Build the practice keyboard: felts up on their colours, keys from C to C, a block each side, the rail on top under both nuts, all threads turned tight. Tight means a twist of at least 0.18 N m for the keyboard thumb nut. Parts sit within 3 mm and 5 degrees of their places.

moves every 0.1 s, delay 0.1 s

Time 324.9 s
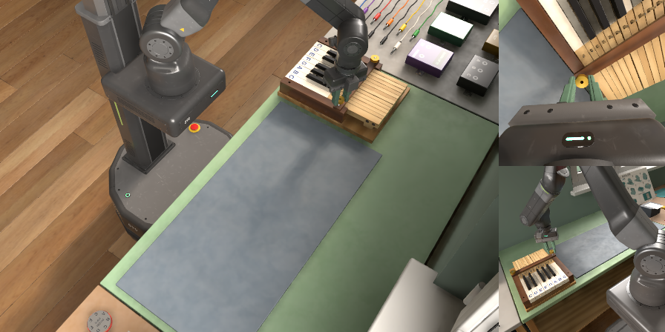C556 R562792503500600500591500542023e502666526

hold
R498500500
hold
R499501500
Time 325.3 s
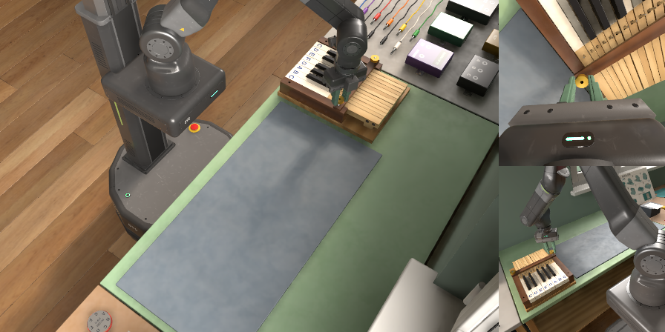C556 R562793504500600500591500542023e502666526

R499502500
R499503500
R499502500
R499501500
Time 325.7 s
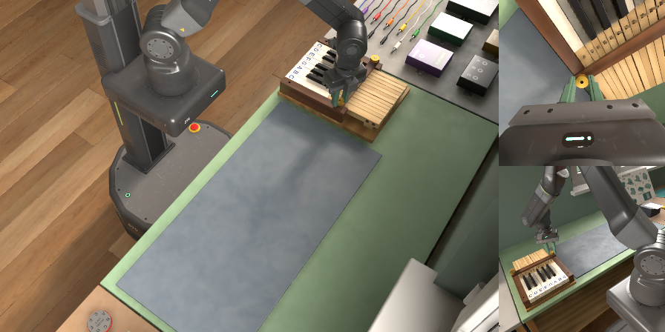C556 R562794504500600501591500542023e503667525

R499501500
R499501500
R499499500
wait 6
R499500500
R499501500500504500500
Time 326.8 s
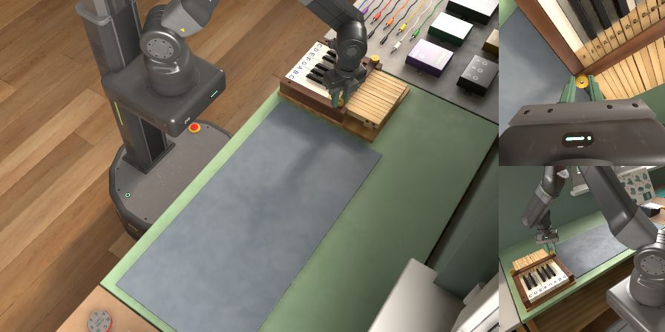C556 R562795503500600500591500542023e503667525

R499501500500523500500
R499501500500543500500
R499501500500552500500
R499501500500554500500
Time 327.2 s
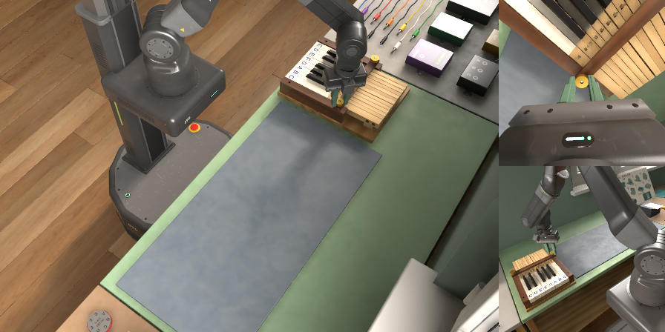C556 R562795503500600500600500499023e503667525

R499501500500555500500
R499501500500555500500
R499501500500554500500
R500501500500554500500
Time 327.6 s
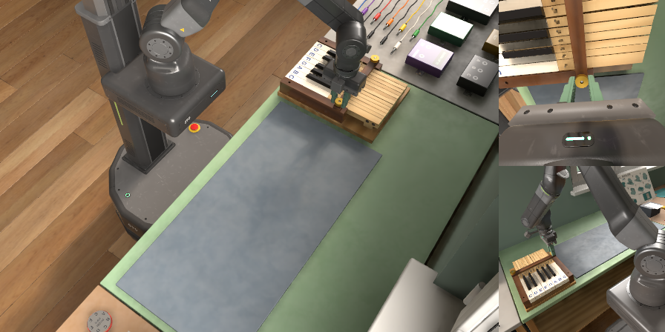C556 R562795503500600500574500433023e503667525

R500501500500555500500
R500501500500555500500
R500501500500554500500
R500501500500554500500
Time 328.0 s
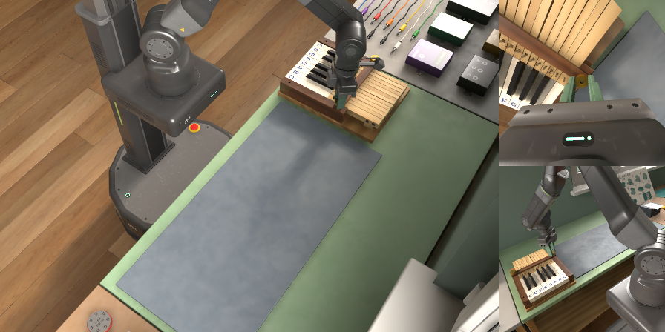C556 R561795504500600500490500401023e503667526

R500501500500554500500
R500501500500554500500
R500500499500555500500
R500500499500555500500
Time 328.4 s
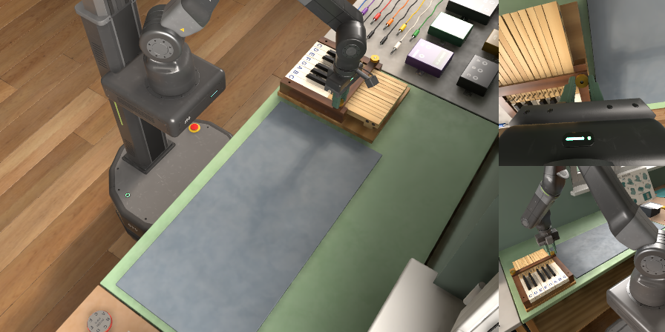C556 R562795504500600500420500440023e503667526

R499500499500554500500
R499500499500554500500
R499500499500555500500
R499500499500555500500
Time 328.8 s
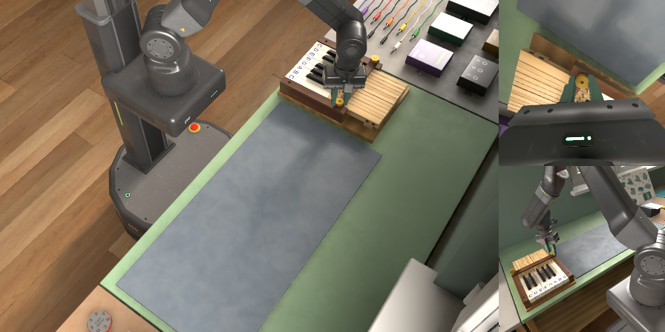C556 R562795504500600500402500519023e504667526

R499500499500554500500
R499500499500554500500
R499500499500554500500
R499500500500550500511
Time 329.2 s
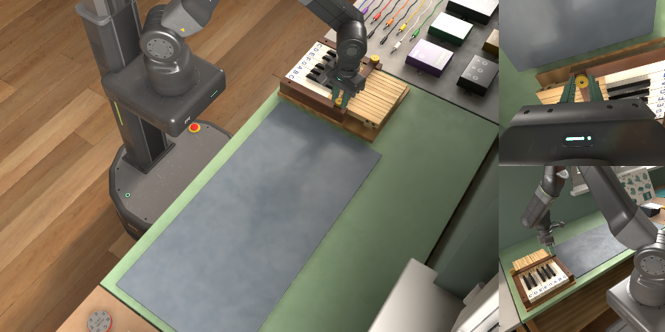C556 R562795504500600500448500586023e504667525

R499500500500531500500
R499500500500511500500
hold
hold
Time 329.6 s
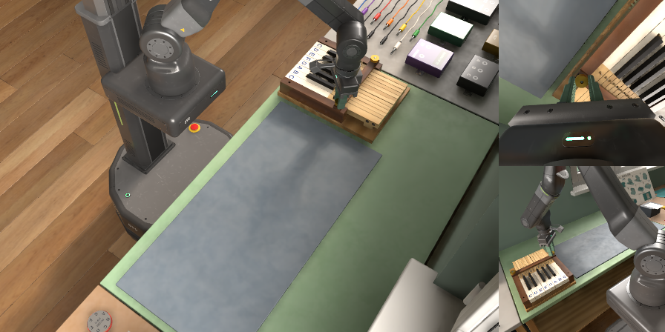C556 R562795504500600500485500599034e504668525

hold
R498499500500496500500
R498499500500477500500
R499499500500457500500
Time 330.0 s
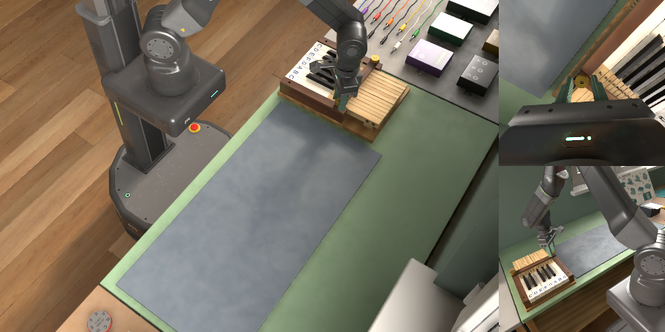C556 R562795504500600500477500597034e504668525

R499499500500449500500
R499500500500448500500
R499499500500447500500
R499499500500447500500
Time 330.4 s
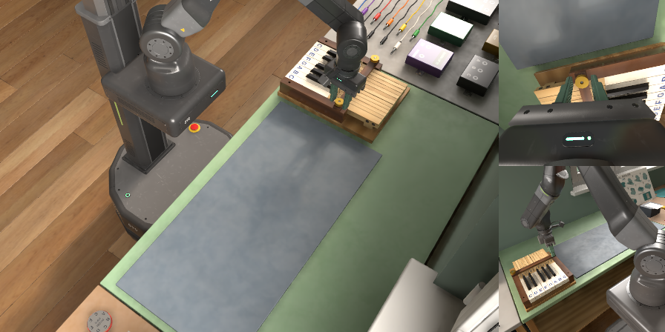C556 R562795504499600500415500553034e504668526

R499499500500448500500
R499499500500448500500
R499499500500447500500
R499499499501447500500
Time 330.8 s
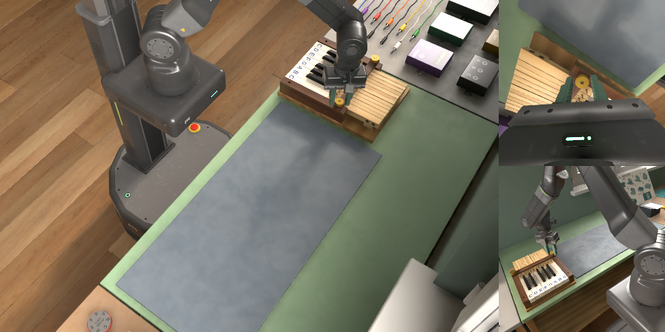C556 R562795504500600499403500475034e504668526

R499499499501448500500
R499500500500448500500
R498500501500447500500
R498499500500447500500
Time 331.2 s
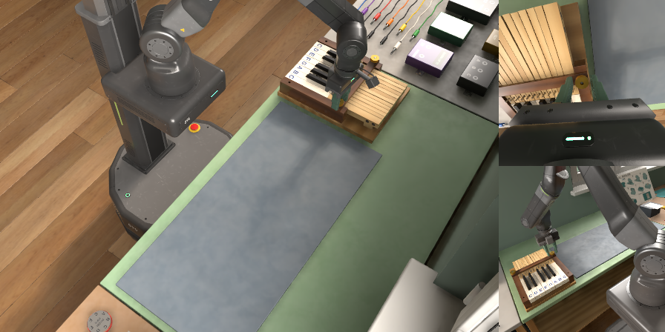C556 R562795504500600500452500412034e504668526

R499499500500448499500
R499499500500448499500
R499499500500447500500
R499499500500447500500
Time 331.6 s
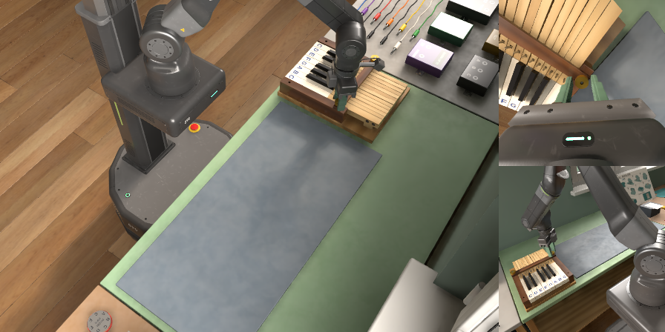C556 R562795504500600500530500405034e504667525

R499499500500448500500
R499499500499448500500
R499499500500447500500
R499499500500447500500
